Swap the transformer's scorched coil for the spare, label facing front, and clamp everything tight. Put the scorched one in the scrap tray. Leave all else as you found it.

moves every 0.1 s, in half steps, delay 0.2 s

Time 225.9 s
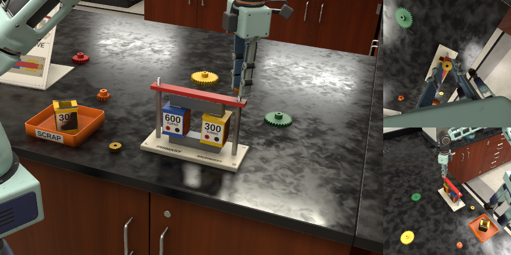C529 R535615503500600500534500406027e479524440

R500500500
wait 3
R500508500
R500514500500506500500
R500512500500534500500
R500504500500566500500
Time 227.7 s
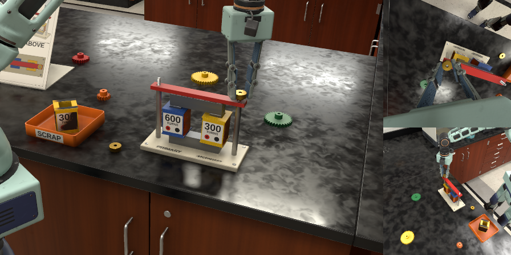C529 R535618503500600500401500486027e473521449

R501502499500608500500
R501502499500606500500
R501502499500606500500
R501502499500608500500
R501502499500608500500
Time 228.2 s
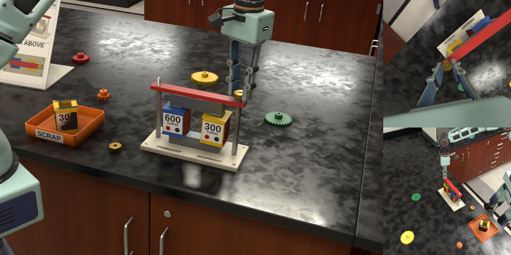C529 R535618503500600500436500577027e469520454

R501502499500608500500
R501502499499606499500
R501502499499606499500
R501502499500608497500
R501502499500606497500
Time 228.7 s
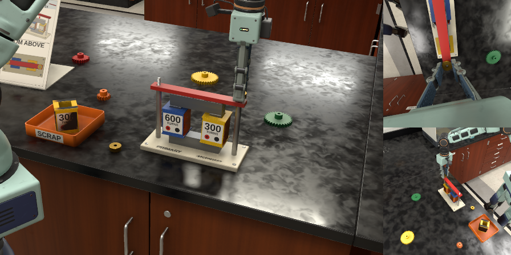C529 R535618503499600500533500594027e465520460

R501502499500606500500
R501502499500606500500
R501502499499608499500
R500502497499606499500
R500502497500592497500
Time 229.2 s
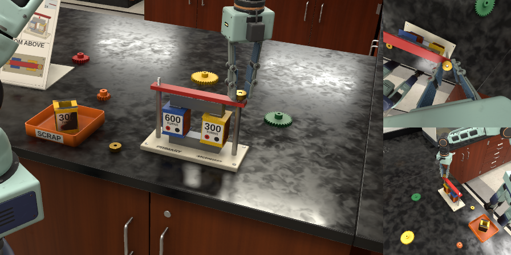C529 R535618503499600500598501521027e462521465

R500502497499574499500
R500502497499544499500
hold
hold
hold
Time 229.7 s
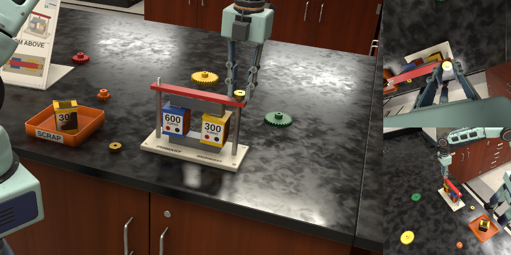C529 R535618503500600501590501457027e459523470

R500502497499500499515
hold
R500500500
hold
R500500503500480500500
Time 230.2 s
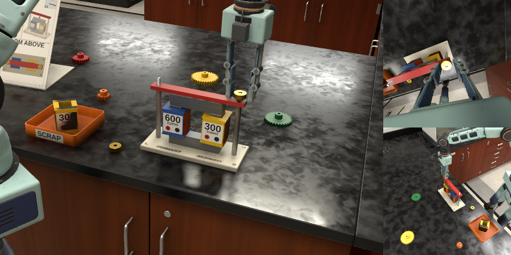C529 R536618503500600500590500457042e459523470

R500500500500450500500
R501500499500422500500
R500500500499404501500
R500500500499396501500
R500500500500392500500
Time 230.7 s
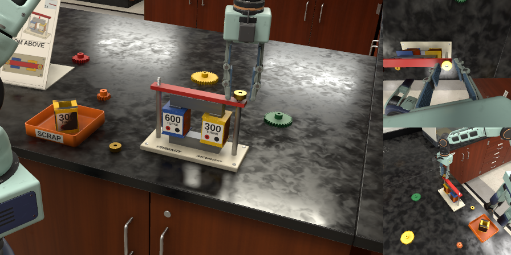C529 R536618503500600500600500499042e460522468

R500500500500392500500
R500500500499392501500
R500500500499394501500
R500498500501392501500
R500498500501392501500
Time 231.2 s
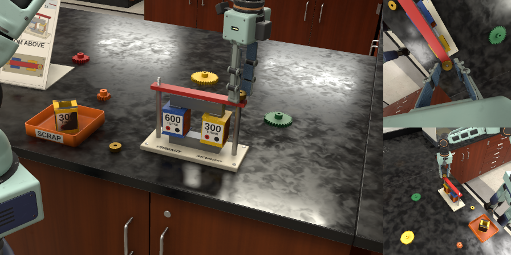C529 R535618503500600499553500585042e463521462

R501500499500394500500
R501502501500394500500
R500500500499394501500
R500500500499394501500
R500500500500392500500
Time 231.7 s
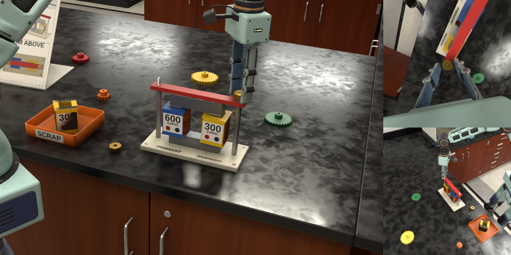C529 R536618503500600500455500589042e467520456

R500500500500394500500
R500500500500392500500
R500500500500392500500
R500500500500392500500
R500500500499394501500
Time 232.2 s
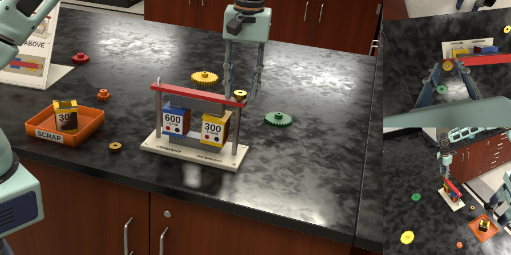C529 R536618503500600500400500507042e471520451

R500500500499394501500
R500500500500392500500
R500500500500392500500
R500500500500392500500
R501500501500394500500
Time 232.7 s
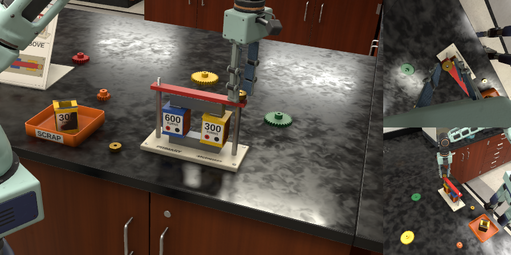C529 R535618503500600500442500418042e475522446

R500500500500400500500
R500500500500414500500e518512478
R500500500500442500500
R500500500500472500500
hold
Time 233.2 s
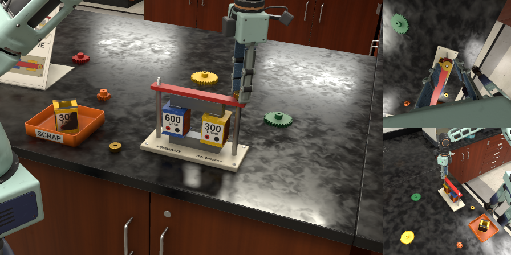C529 R536618503500600500528500404042e479524440

hold
hold
hold
R500500500501500501460
R500500500500500500460
R501500499500500500460
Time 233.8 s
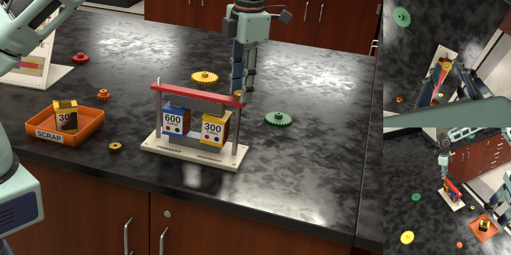C529 R535618503500600500534500406042e480525439

R500500500500500500465
hold
hold
R501500499500506500500
R501500499500534500500
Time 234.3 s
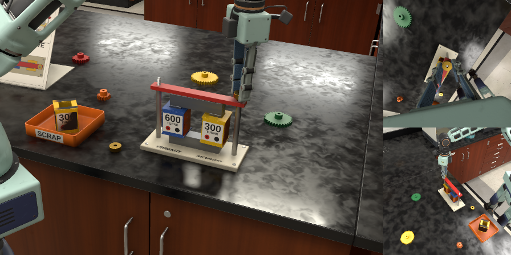C529 R535618503500600500534500406027e480525439

R501500499500566500500
R501500499500588500500
R501500499500602500500
R500500500500608500500
R500500500500606500500
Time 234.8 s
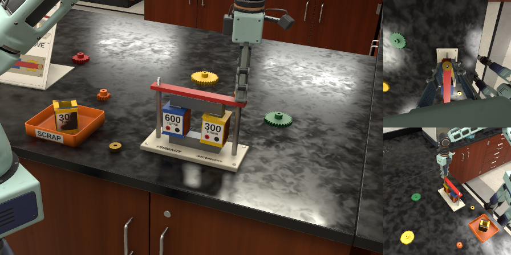C529 R536618503500600500481500402027e478524442

R500500500500606500500
R500500500500606500500
R501500501500606500500
R501500501500608500500
R501500501501608499500
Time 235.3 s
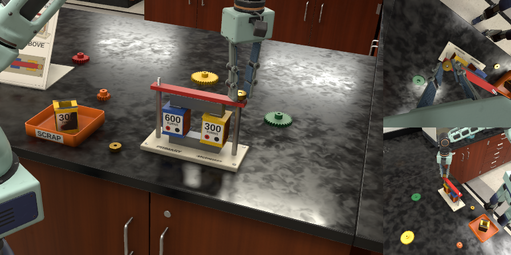C529 R535618503500600500406500465027e474521447

R501500501501606499500
R503500500500608500500
R503500500500606500500
R503500500500610497500
R503500500500608497500
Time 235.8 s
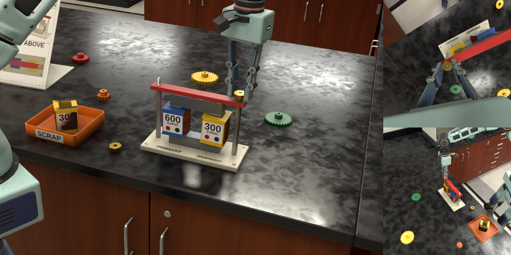C529 R535618503499600500421499562027e470521453

R503500500500608497500
R503500500499608499500
R504500498499608499500
R504500498500608497500
R504500498500608497500
